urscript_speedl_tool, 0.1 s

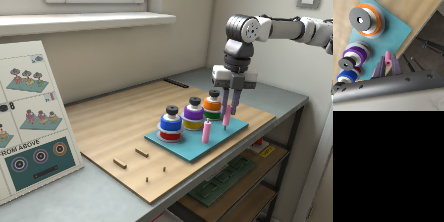R 198 316 733, 0 100 0, 100 0 3, 17. Base. Camera 404, 3 41 91, 100 -7 0

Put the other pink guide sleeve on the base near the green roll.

speedl(in_tool([-0.005, 0.002, 0.056, 0.00, 0.00, 0.00]), a=5)
rq_move(255)
set_base([0.000, 0.000, 0.00])
